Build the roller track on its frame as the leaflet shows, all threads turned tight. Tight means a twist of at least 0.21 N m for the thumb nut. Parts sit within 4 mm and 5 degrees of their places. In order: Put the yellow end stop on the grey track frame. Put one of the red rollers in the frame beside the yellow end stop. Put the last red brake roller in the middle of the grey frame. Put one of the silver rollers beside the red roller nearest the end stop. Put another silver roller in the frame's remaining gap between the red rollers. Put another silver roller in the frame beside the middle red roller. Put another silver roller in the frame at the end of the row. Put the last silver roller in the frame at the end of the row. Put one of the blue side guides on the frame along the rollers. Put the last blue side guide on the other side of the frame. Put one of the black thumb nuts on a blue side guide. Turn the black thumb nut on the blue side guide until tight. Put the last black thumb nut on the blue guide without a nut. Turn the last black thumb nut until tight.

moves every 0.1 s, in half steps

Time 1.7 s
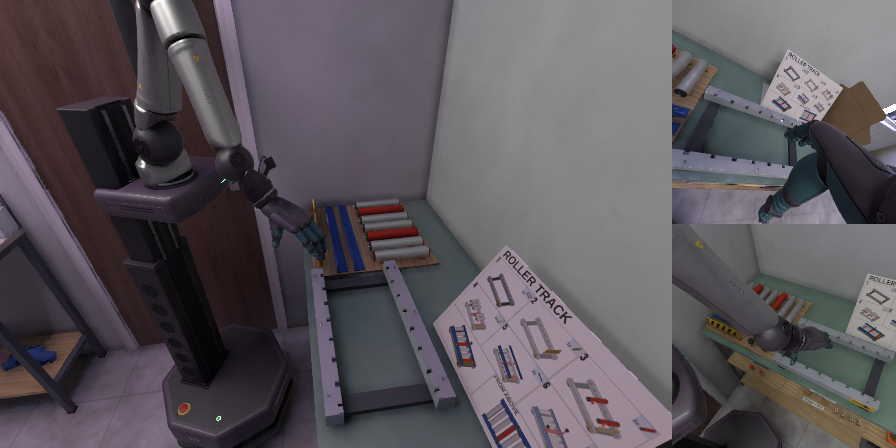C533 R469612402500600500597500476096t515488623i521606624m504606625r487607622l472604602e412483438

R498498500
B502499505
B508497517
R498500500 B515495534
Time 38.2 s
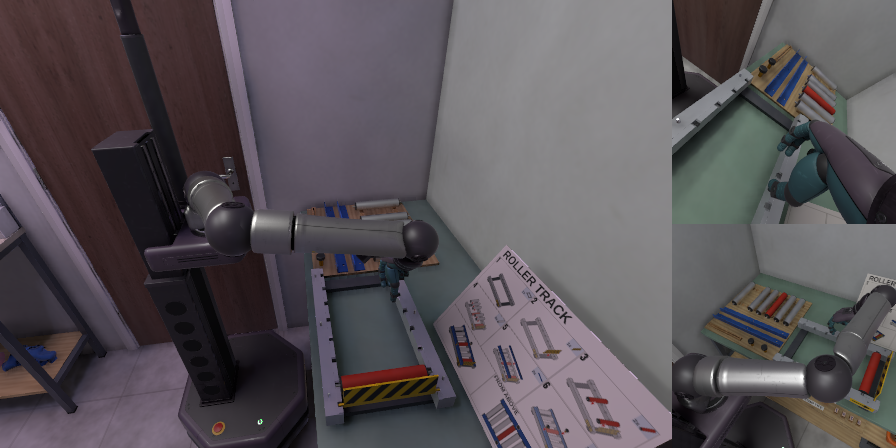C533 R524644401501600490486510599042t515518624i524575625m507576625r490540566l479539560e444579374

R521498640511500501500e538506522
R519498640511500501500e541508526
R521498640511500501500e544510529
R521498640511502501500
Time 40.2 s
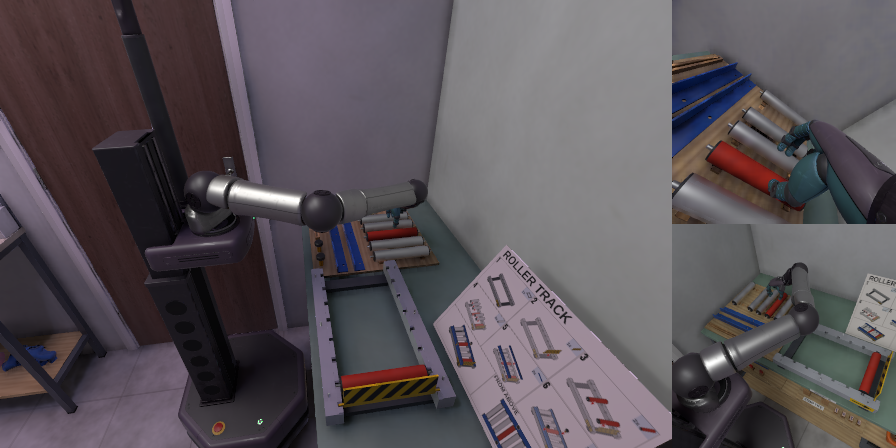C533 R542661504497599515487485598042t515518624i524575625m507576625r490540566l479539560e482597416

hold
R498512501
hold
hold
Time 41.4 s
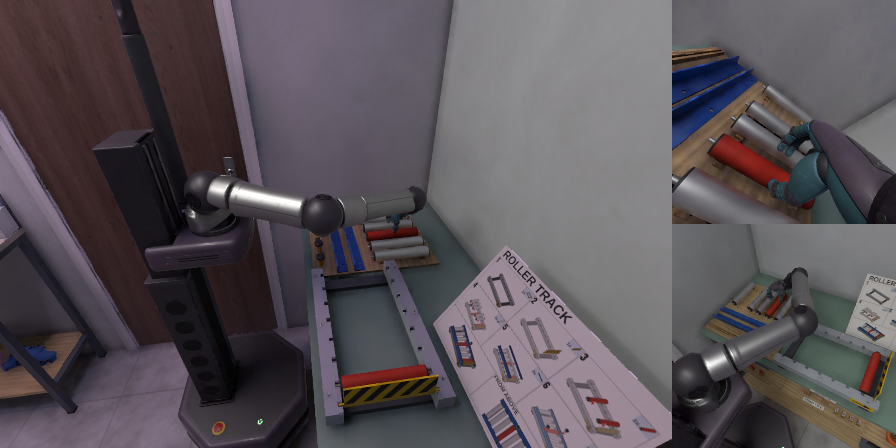C533 R542665504498599515487485598042t515518624i524575625m507576625r490540566l479539560e482599417

R498510501502498499500
R496524501
R496538501
R496546499t500505500i500495500m500495500
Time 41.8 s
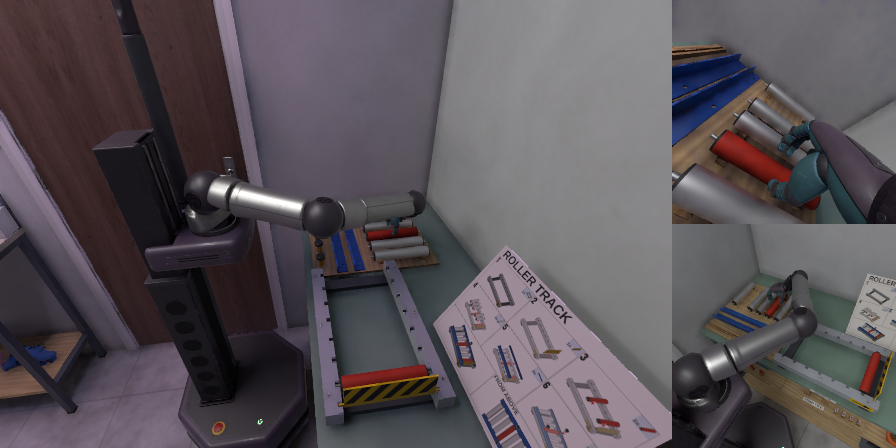C533 R542668504498599516487484598042t515518624i524575625m507576625r490540566l479539560e482602417

R496544499
R498534499t500505500i500495500m500495500
R498520499t500499500i500495500m500495500
Ri500499500m500495500
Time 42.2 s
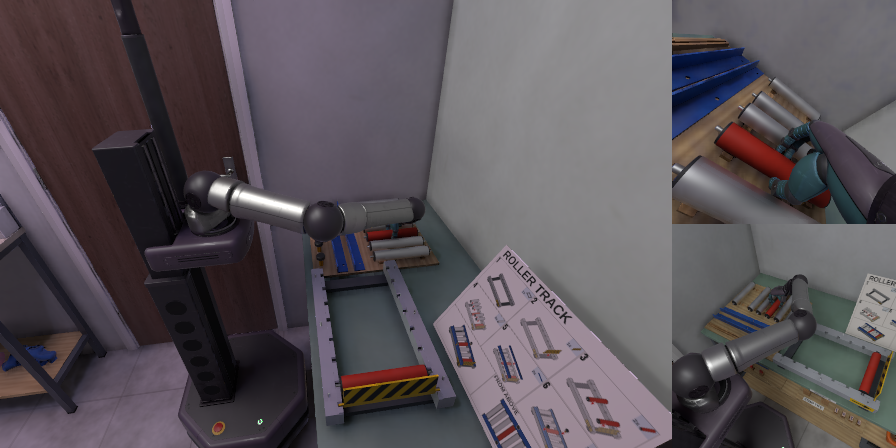C533 R542674504498599516487484598035t515520625i524569626m507569626r490540566l479539560e482605418

Rt501517496i499492498m499493497r500500499l500500499
Rt503535489i498486496m499487495r500500497l501500497
R499490498t505547480i497479493m499481492
R499474498t505545481m499481492r500500497l501501497e499494496
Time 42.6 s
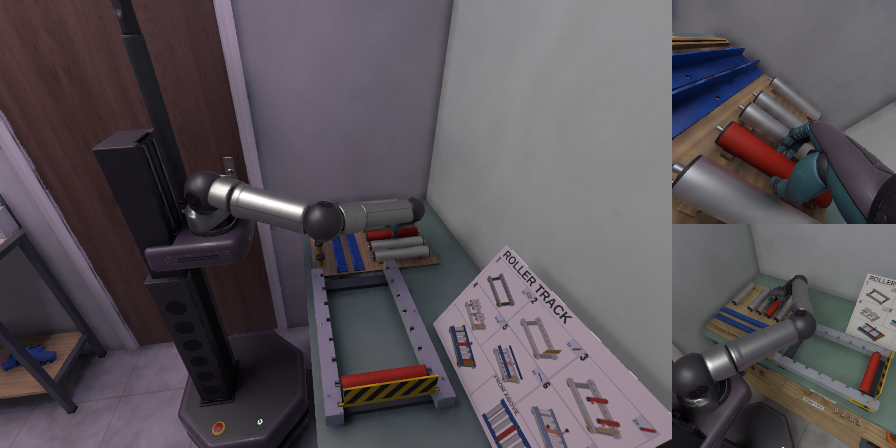C533 R542674504498599516486484598031t515523624i524569625m506569625r490540564l479539557e482605418

R498450501i497478492m499479491r500500497
R498432499t506544480r500500497l500500498
R498428499r500500497l500500498
R498440499
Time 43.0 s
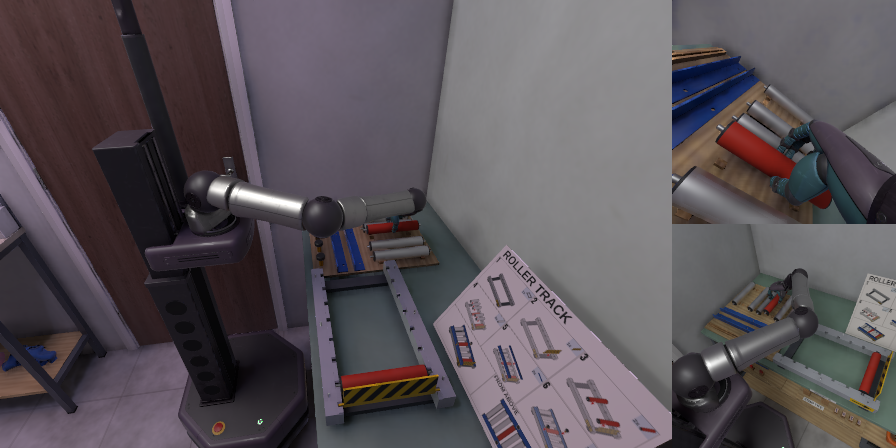C533 R542665504498599516487484598031t515523624i524569625m505569625r491540560l479540554e482601416

R498460501r500501497l500501498
hold
hold
Ri497477492r499501499l500501498
hold
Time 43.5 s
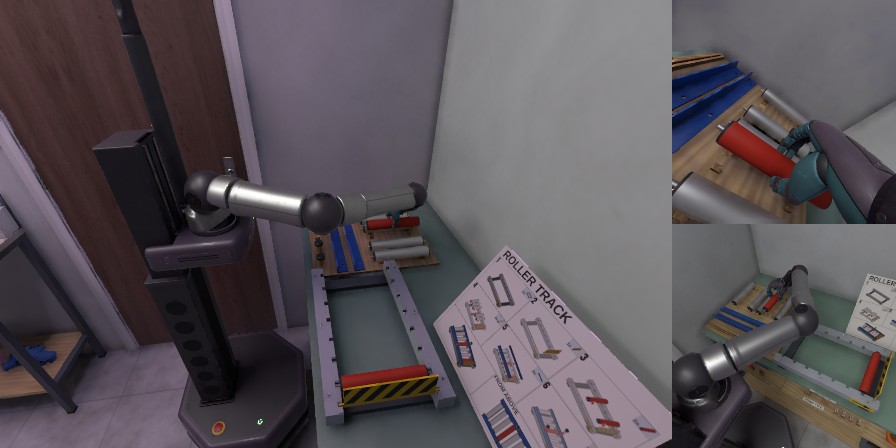C533 R542661504498599516487484598031t515523624i523569625m505569625r490541557l478541552e482598416

hold
R498480494t505544480r500501499
R496464485
R486450458
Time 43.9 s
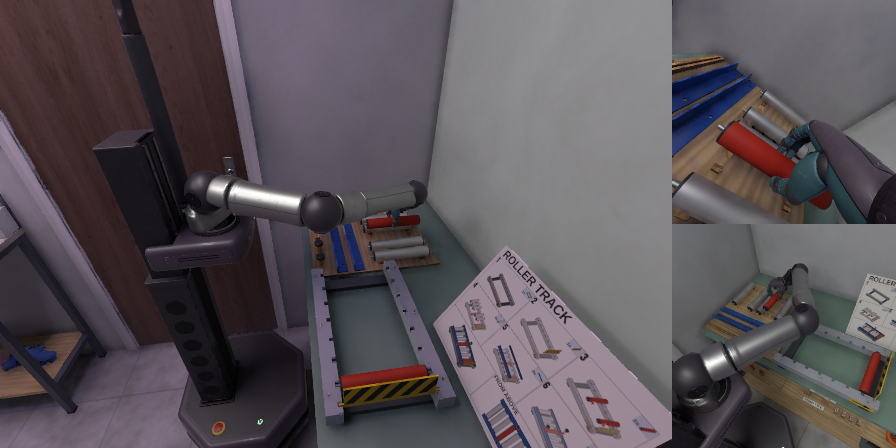C533 R542658503498599516486484598031t515523624i523569625m505569625r490542556l478542551e482597415

R477448428498500499500
R467462399e458478418
R462476382
R459490372496498501500
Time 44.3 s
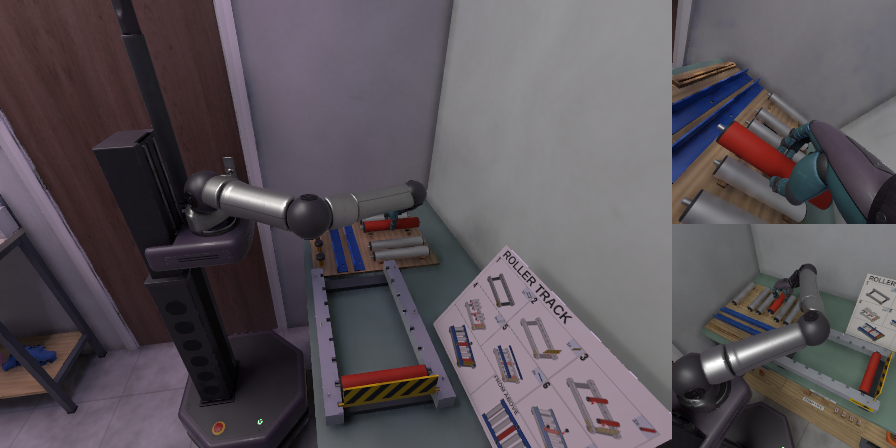C533 R538653490498599515487485598031t515523624i523569625m505569625r490542556l478542551e476592403

R459494370
R459496370496498499500
R459498370496500499500
R459498372496500499500e434492431
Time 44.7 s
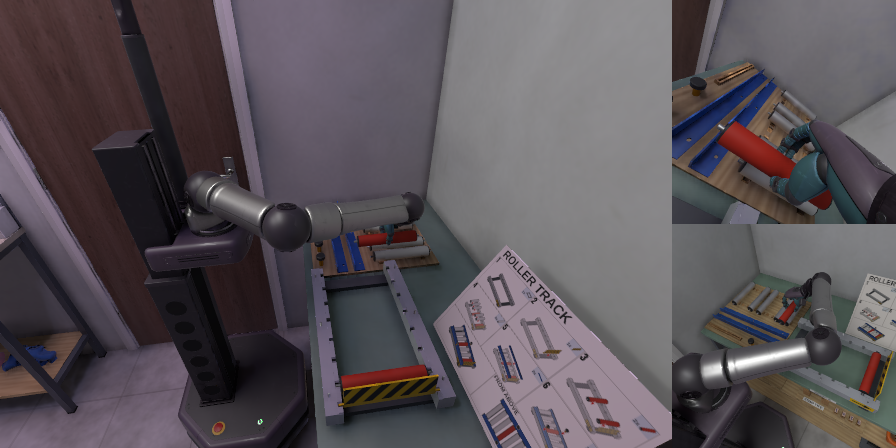C533 R531653468499599513486487598031t515523624i523569625m505569625r490542556l478542551e465590389

R457498373e434498436
R459498372496498501500e433496442
R457498371496498501500e433494447
R459498370494498500500e434492452
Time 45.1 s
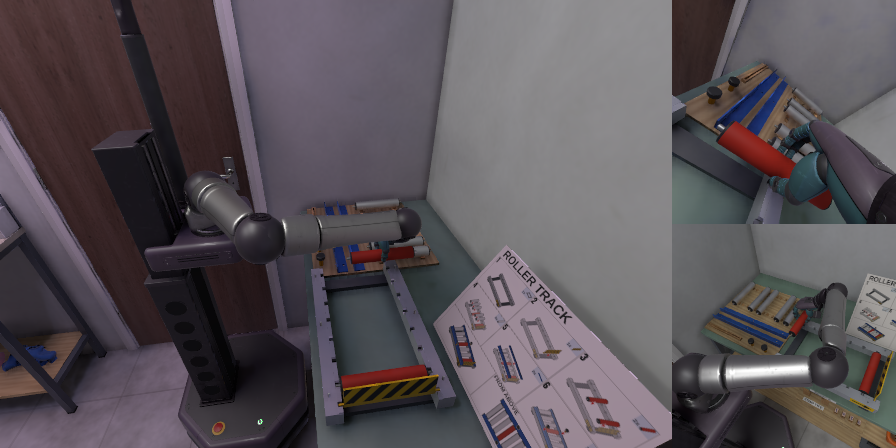C533 R524653444498599510485489598031t515523624i523569625m505569625r490542556l478542551e454589379

R459498372e435496456
R459496372496500499500e436498460
R459498372496500499500t504544480r500501500
R457498373
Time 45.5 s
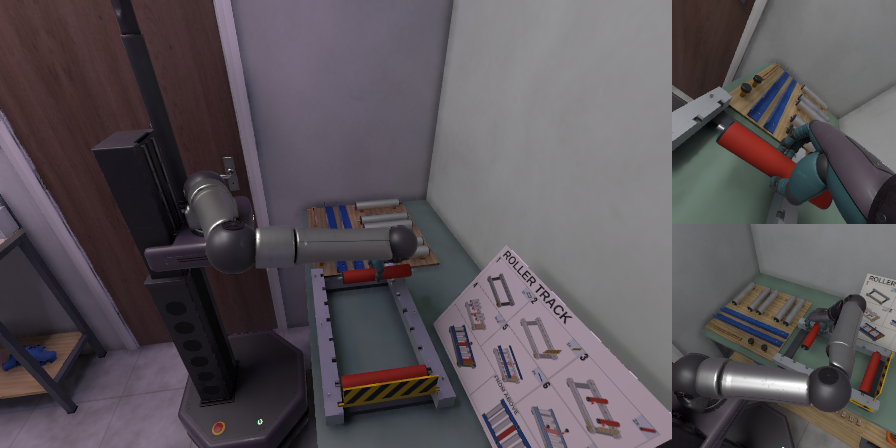C533 R517653422499600508485492599031t514523624i523569625m505569625r490543556l478542551e443589372

R457500373494500502500
R461510380494500502500
R465524393e464512483
R474536424
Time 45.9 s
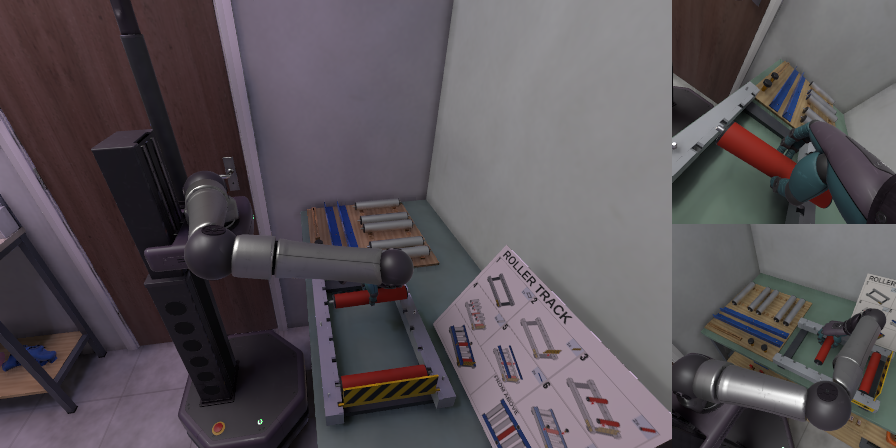C533 R511656403499600506485494599031t514523624i523569625m505569625r490543556l478542551e434588368

R484542459
R492530486
R497516497
hold
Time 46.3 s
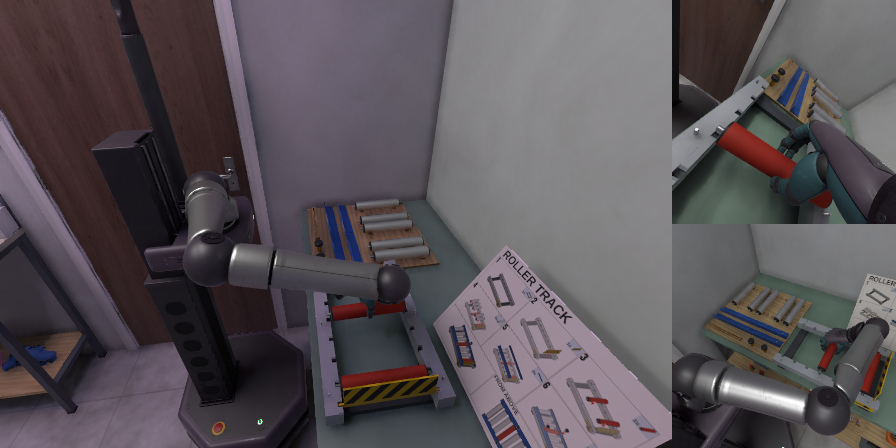C533 R510661399498600506485494599031t514523624i523569625m505569625r490543556l478542551e433592367

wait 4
R497496503
hold
R497496503499500498500
R499496502
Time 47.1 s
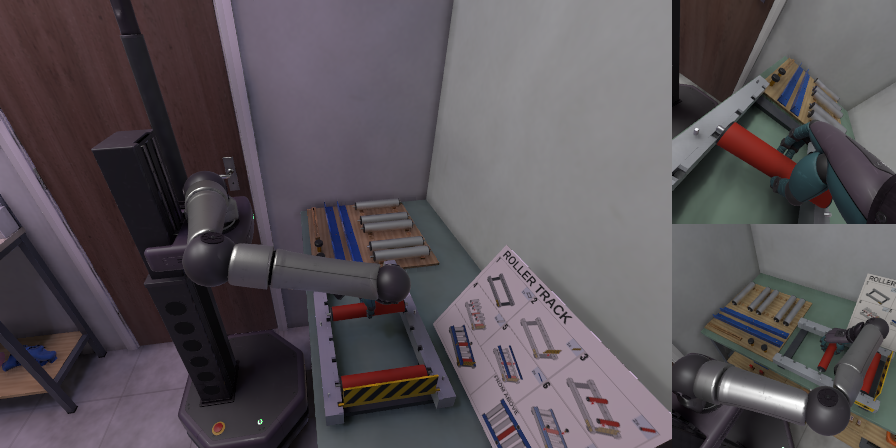C533 R510661399499600505485494599031t514523624i523569625m505569625r490543556l478542551e433592367

hold
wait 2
R496508501498500501500
R494520502499502502500
R494528502
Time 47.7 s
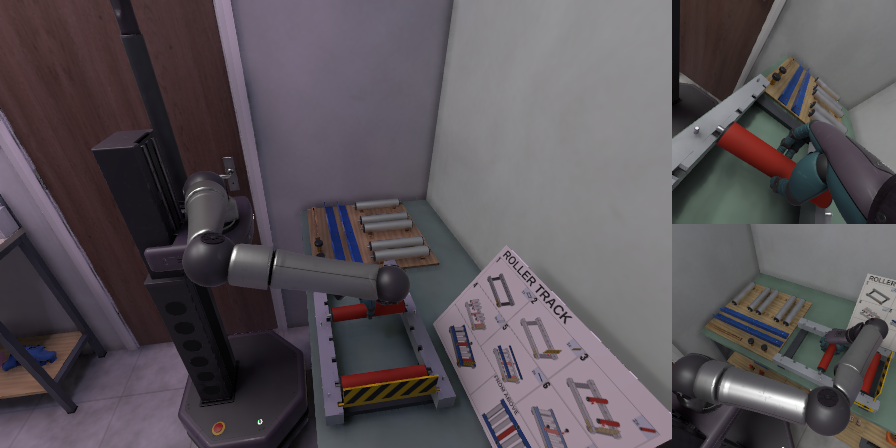C533 R510663399498600505485495599031t514523624i523569625m505569625r490543556l478542551e433592367

R497528503
R499528502
R499526502
hold
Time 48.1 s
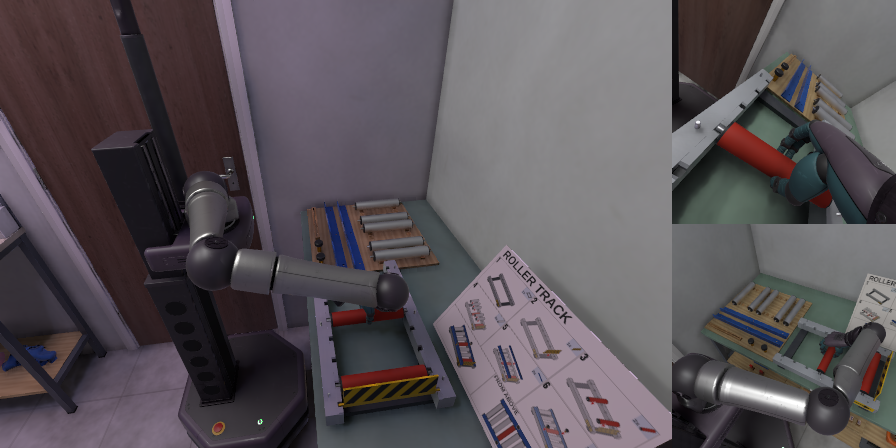C533 R510668399498600505486495599031t514523624i523569625m505569625r490543556l478542551e434594367

R498506501
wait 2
R498500501t503534488i499482495m500484494
Rt501512498i500494499m500494499
Rt500499500i500501500m500501500
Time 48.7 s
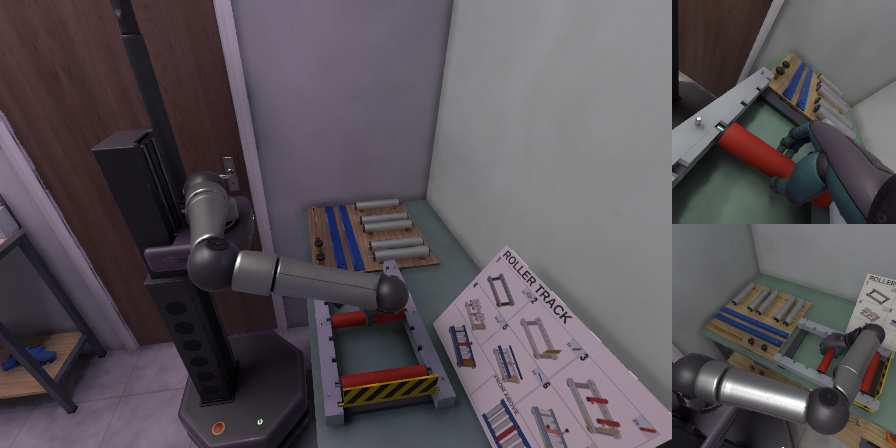C533 R510669399498600505486495599033t514522625i524569626m505570626r490543556l478542551e434595367

Rt500497500i499503500m500503500
Rt500496500i499505500m500505500
Rt500495500i500506500m500505500r500499502l500499504
R497498503t501498500i501502500m501503500r500498506l500499503
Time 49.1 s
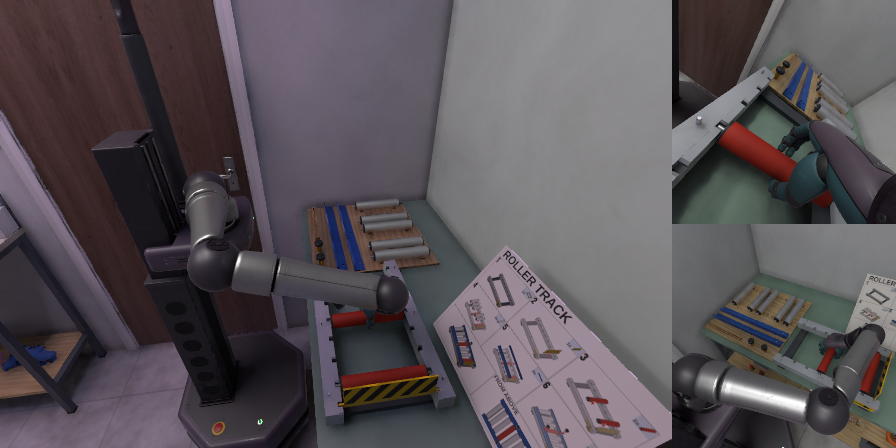C533 R510669399498600505486495599043t514517625i523576626m505575626r490542558l478541553e434595367

Rt501501500i501499500m501499500r500499504l501498506
Rl500499503
R499496502t500502500r500500502l500500503
R498492501l500500502
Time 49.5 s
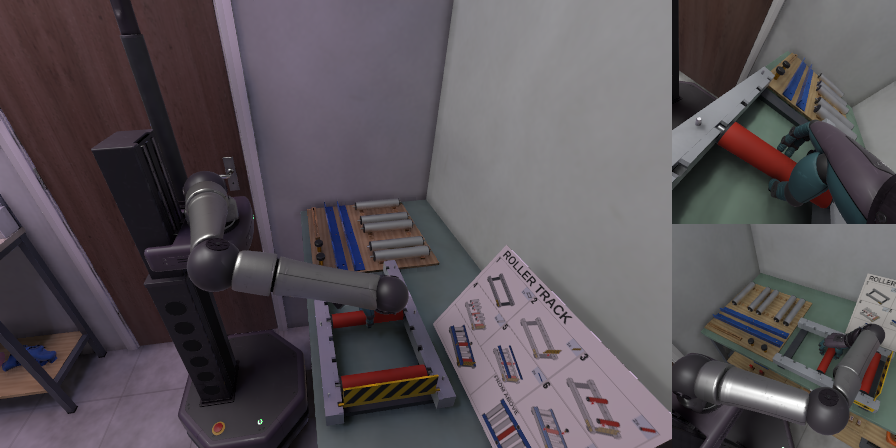C533 R510669399498600505486495599040t515519625i524574626m506574626r490541562l478540557e434595367

R498478501t500501500r500500502l501499502
R499458504t500498500i500502500m500503500r500500502l501500501e491482498
R500434521r500500502l500500501e496472499
R504420543l500500501
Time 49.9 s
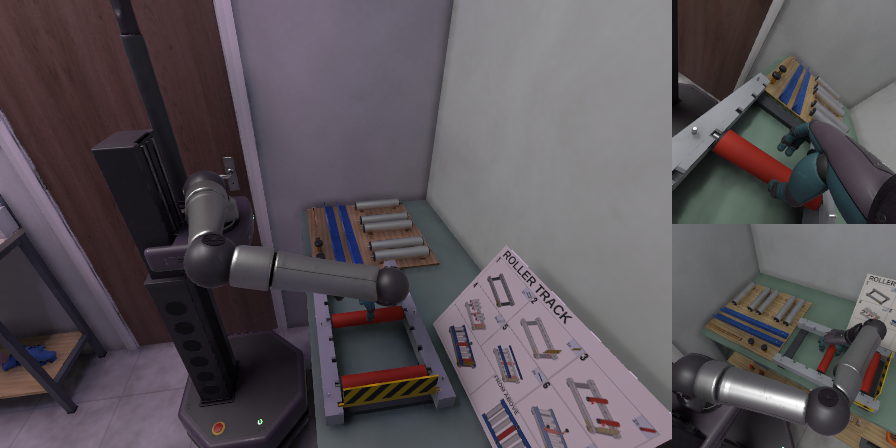C533 R510662401498600505486495599043t515518624i524576626m506576626r490541565l479539559e433593367

R510430578502500501500r500499501
R514452608504500501500r500499501
R519476630506500500500e536494517
R518488636506500500500e541502519
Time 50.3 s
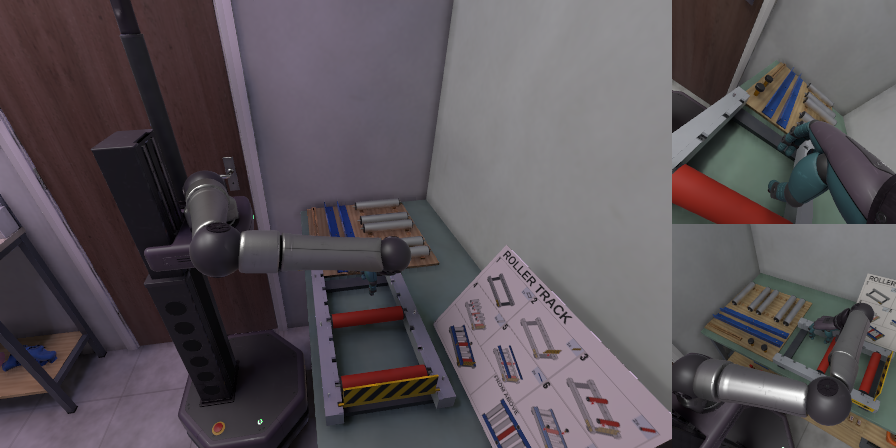C533 R512655415498600506486493599044t515517624i524576626m506577626r490540566l479539560e437588369

R518496641506500500500e548508524
R518498641506500500500e551508527
R518498641508500500500
R518498641
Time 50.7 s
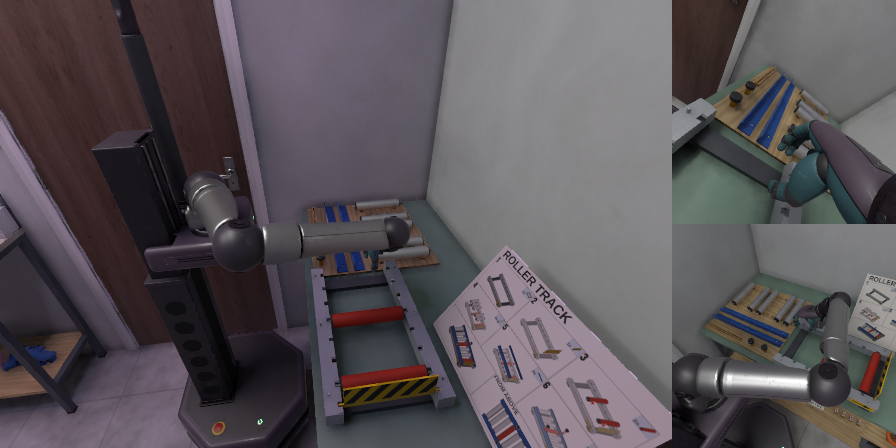C533 R516654438497599510486490598044t515517624i524576626m506577626r490540566l479539560e445589373

R518498641506502500500
R518500641506502500500
R519500640508502500500e569514553
R518500641508500500500e569514557
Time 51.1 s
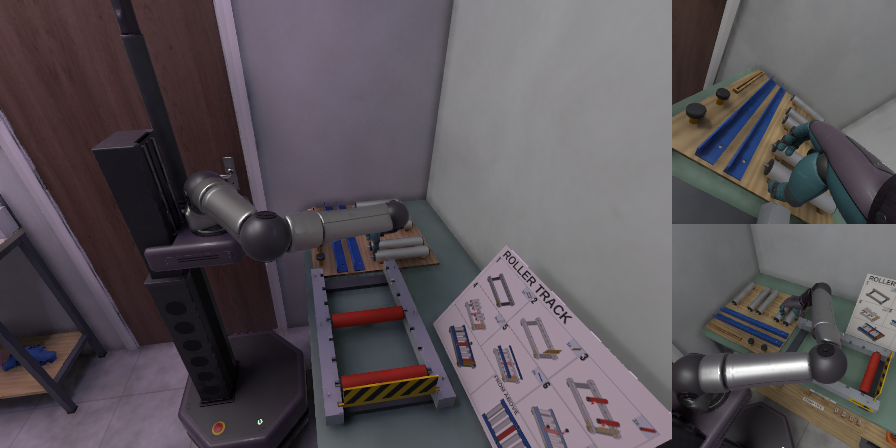C533 R520654464497599514486486598044t515517624i524576626m506577626r490540566l479539560e456589381

R517498639e568516562
R517498639506500500500
R519498638506500500500
R519500640508500500500
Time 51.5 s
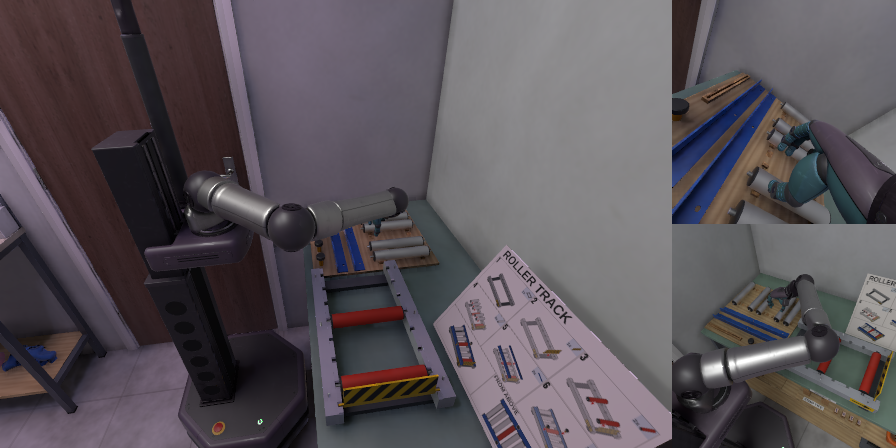C533 R523654487496598517486482597044t515517624i524576626m506577626r490540566l479539560e467591392

R519500640
R519500638506502498500
R519498638506502498500e554516593
R517498639508502500500
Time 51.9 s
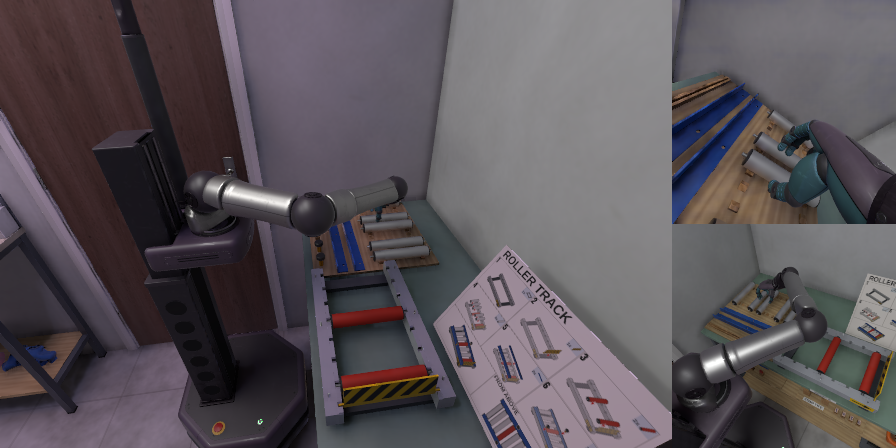C533 R527655511496598520487479597044t515517624i524576626m506577626r490540566l479539560e478593407

R517500639508500500500
R517500639508500500500
R519500638
R519500638506500498500
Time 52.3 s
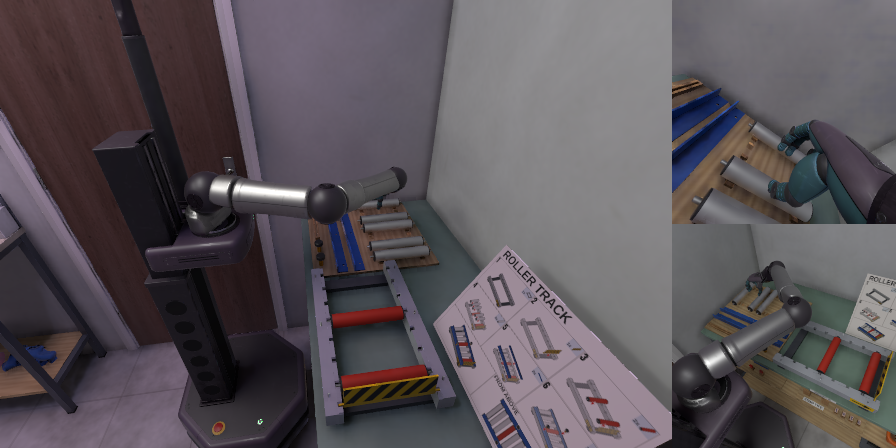C533 R530655531496597524487476596044t515517624i524576626m506577626r490540566l479539560e485596424

R519502638506500500500
R518508634506500500500e514536629
R515524625506502500500
R513544609506502498500
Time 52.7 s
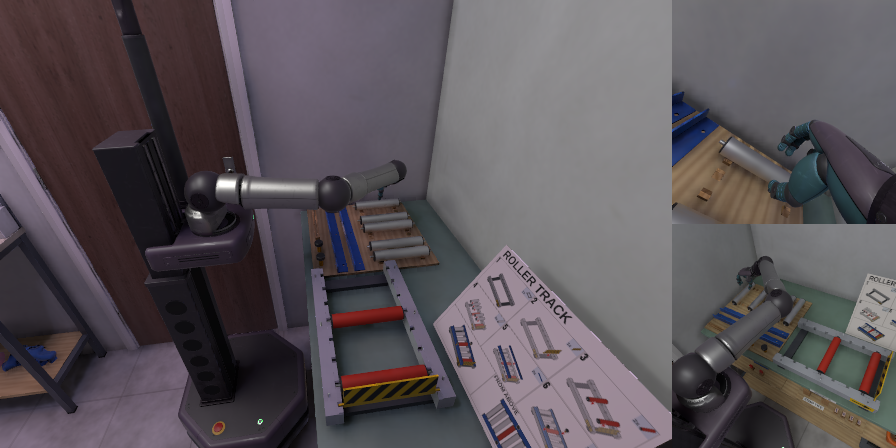C533 R533657556495596527487472595044t515517624i524576626m506577626r490540566l479539560e488601446

R509554574
R505554540
R502538514
hold
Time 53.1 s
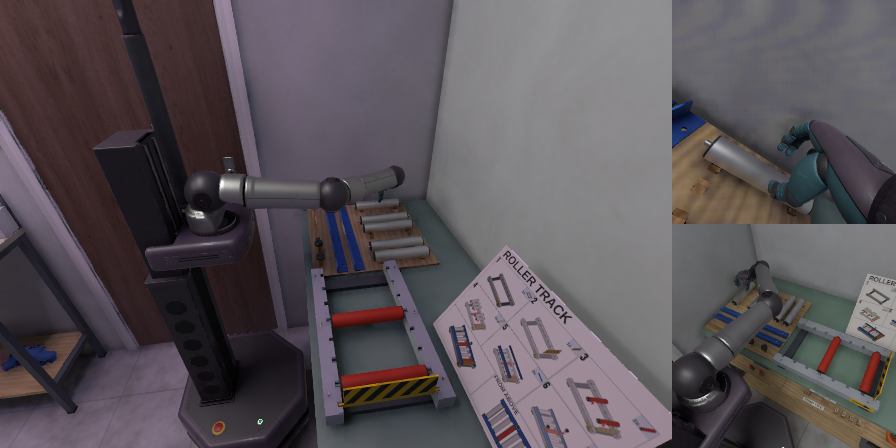C533 R535665564496596529487471595044t515517624i524576626m506577626r490540566l479539560e487607457

hold
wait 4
R499496496
R498496494
hold
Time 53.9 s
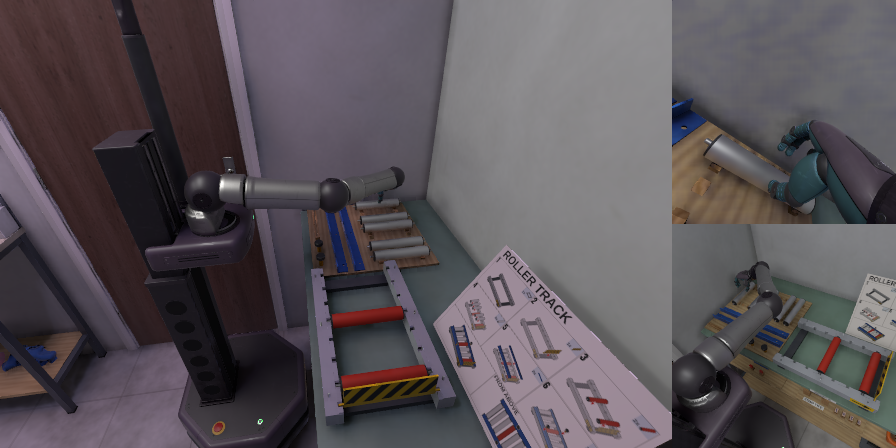C533 R535666564496596529487471595044t515517624i524576626m506577626r490540566l479539560e487608457

hold
hold
hold
R496510499
R493522498
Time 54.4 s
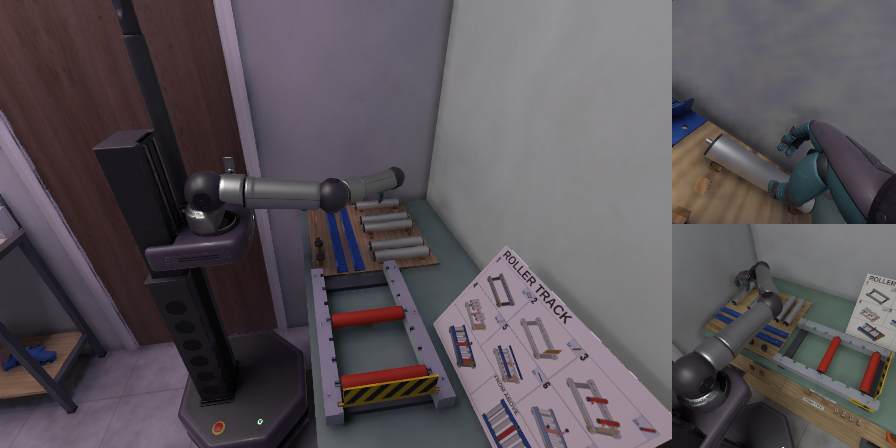C533 R535666564496596529487471595044t515517624i524576626m506577626r490540566l479539560e487608457

R493538498502498501500
R495544497t500506500i500494500m500494500
R496542499
R498532499i500494500m500494500
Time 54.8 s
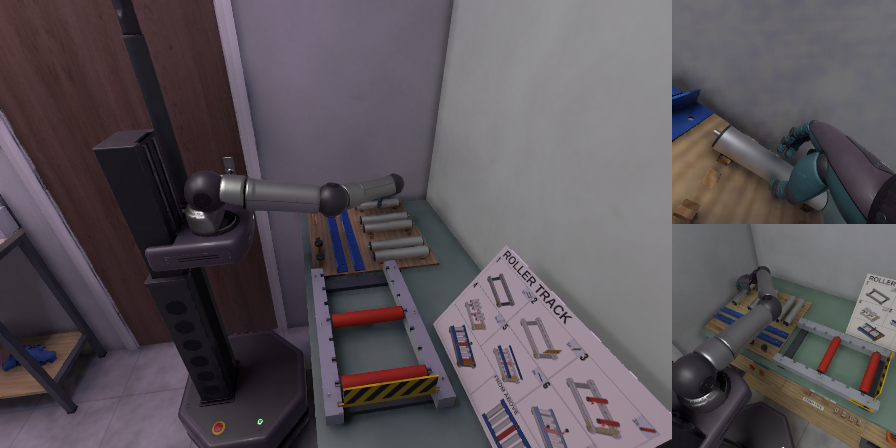C533 R534673564495595530487470594037t515520625i524571626m506572626r490540566l479539560e486612458

R498520499t501500500i500493500m500494500
Ri500498500m500494500
Rt502517496i499491497m500492497r500500499l500500499
R499500496t503535489i498484495m499486494r500500497l501500497
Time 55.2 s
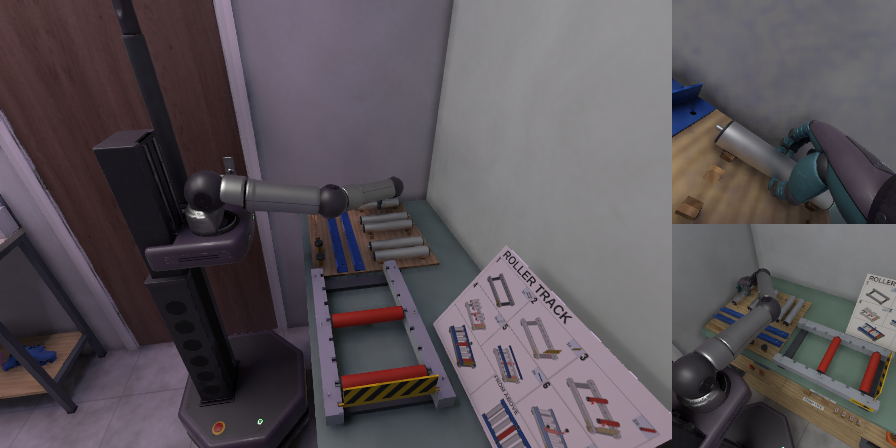C533 R534675564495595530487470594035t515519625i524569626m506569626r490540566l479539560e486614459

R499486496t505546480i497478492m499480490
R499470496t504544481r500500497l501501497
R499446498t505544481i497477492m499479490r500500497
R498430499r500500497l500500498
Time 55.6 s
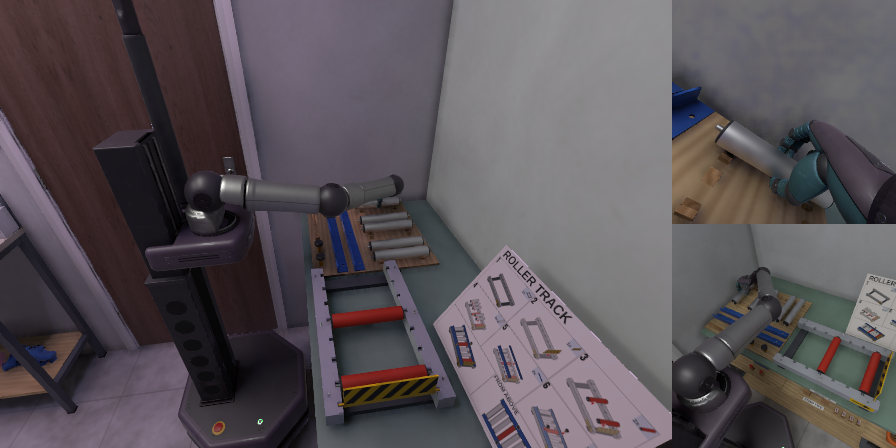C533 R534672564495595530487470594031t515522624i524568625m507568625r490540561l479540556e486611458

R498432499r500500497l500500498
R498440499
R499460496r500501497l500501498
hold
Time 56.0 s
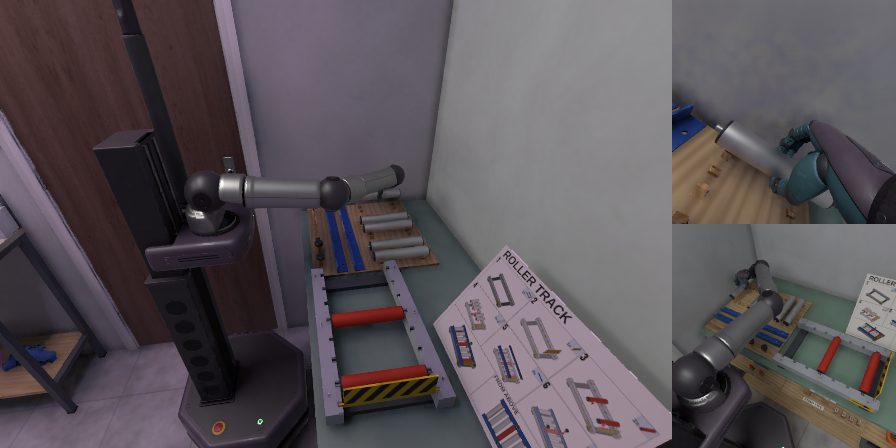C533 R534662564495595529487470594031t515522624i524568625m506568625r491540558l479540553e487605456

hold
Rr499501499l500501499
R498496499
hold
R496486495r500502499l500500499
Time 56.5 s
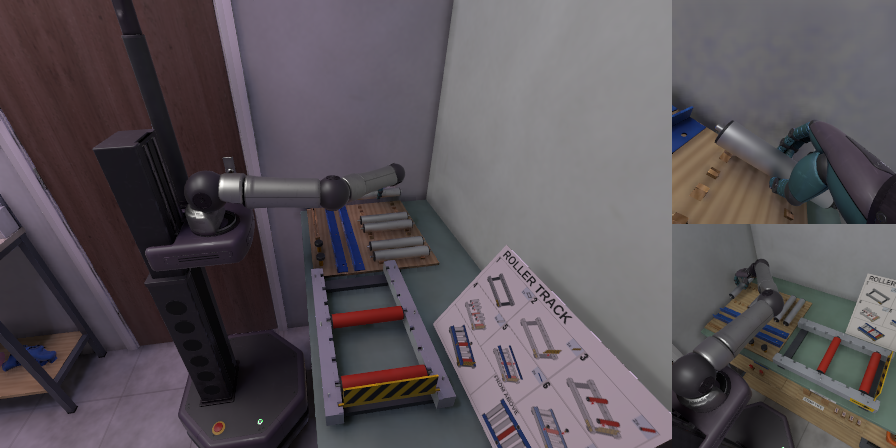C533 R534662564495595530487470594031t515522624i524568625m506568625r490542556l478542552e487605456

R497470490e501492489
R497454468499500498500
R492448436498500499500
R489454403496500499500
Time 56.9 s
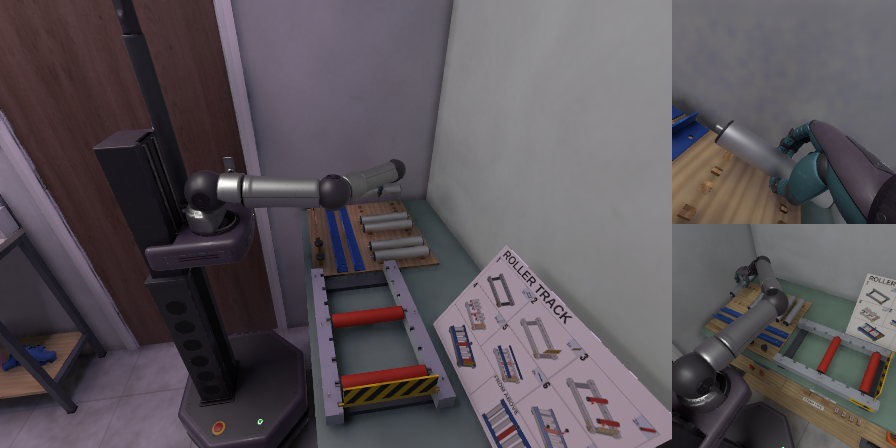C533 R533655558496596529487471595031t515522624i524568625m506568625r490543556l478541551e488602450

R486468379496500499500
R484484365494500500500
R483494361e480486379
R482496359494500502500e473490383
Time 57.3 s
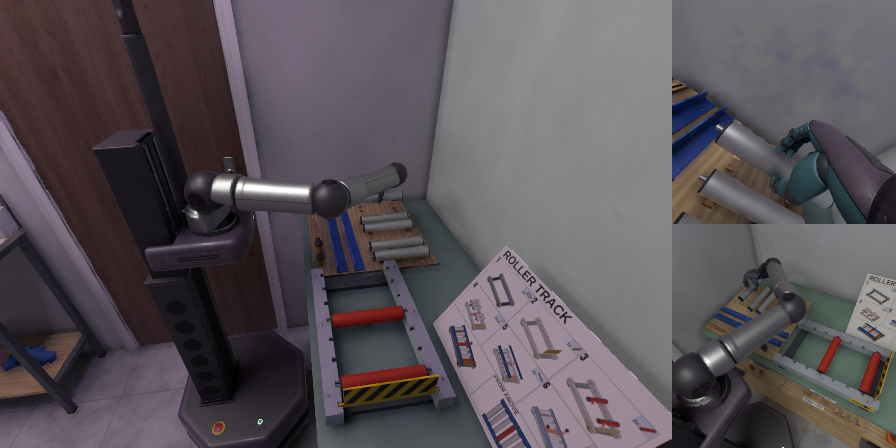C533 R531653536497597526487474596031t515522624i524568625m506568625r490543556l478541551e486596431

R482498359494500502500
R482496359494500500500
R483496361494500500500
R483496361494500500500
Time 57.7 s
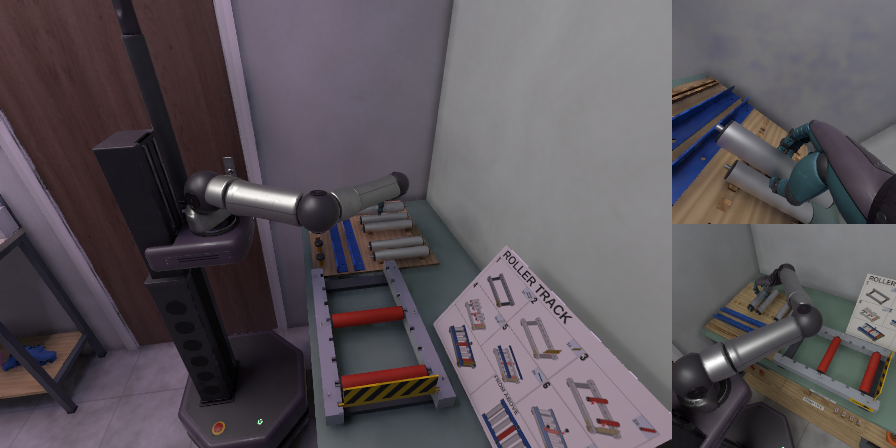C533 R529653513497597523487477596031t515522624i524568625m506568625r490543556l478541551e480594412

R485498361494500500500e451494410
R484498359494500500500
R482498359
R483498361494498500500
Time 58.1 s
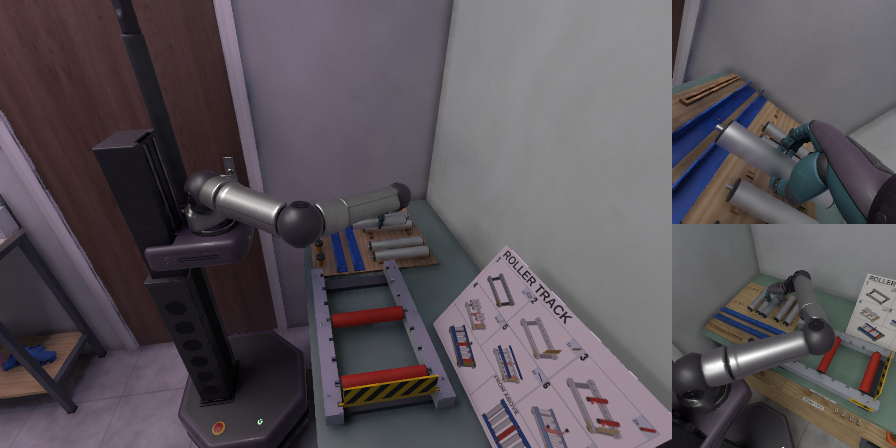C533 R527653492497598520487480597031t515522624i524568625m506568625r490543556l478541551e471593397

R483498361
R483498361494500500500e439494434
R485498361494500500500e439498439
R485498361494500500500
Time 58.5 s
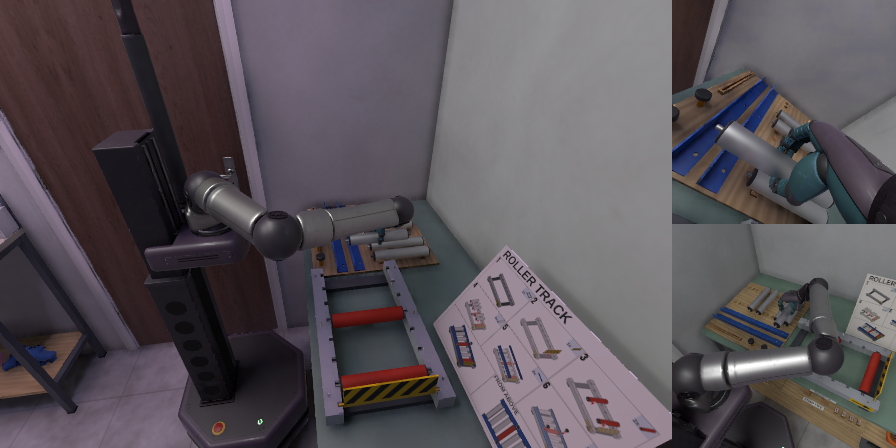C533 R524653466497599517487483598031t515522624i524568625m506568625r490543556l478541551e461592385

R484498363494500500500
R484498363494500500500
R484498363494500500500
R483498361494500500500t504544481e453498466
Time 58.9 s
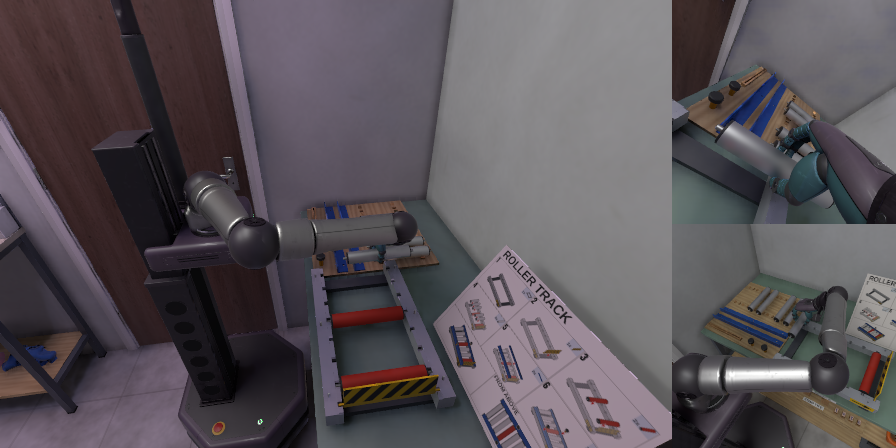C533 R522653443498599514487486598031t515522624i524568625m506568625r490543556l478541551e451590377

R483498361494500500500e451500468
R483498361494500500500e457500473
R484498363494500500500e462500478
R484498363492500500500
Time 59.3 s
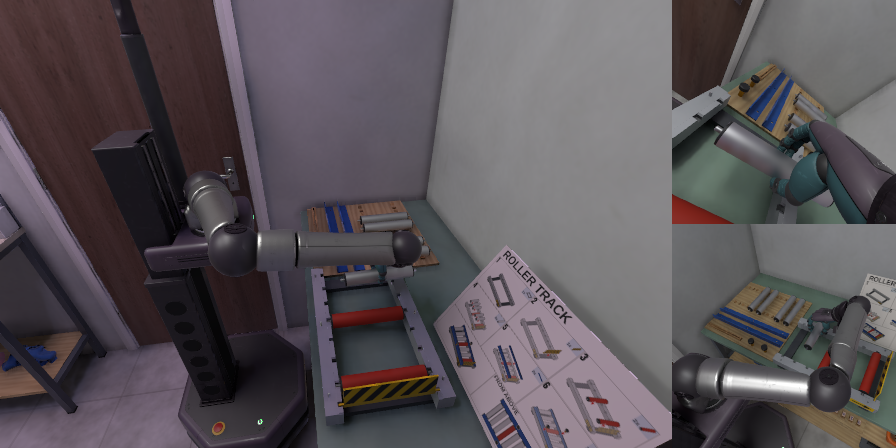C533 R519653420498599510487489599031t514522624i524568625m506568625r490543556l478541551e443590372

R484498363
R484498363494500500500
R484498363494500500500
R484498363492500500500e488504495
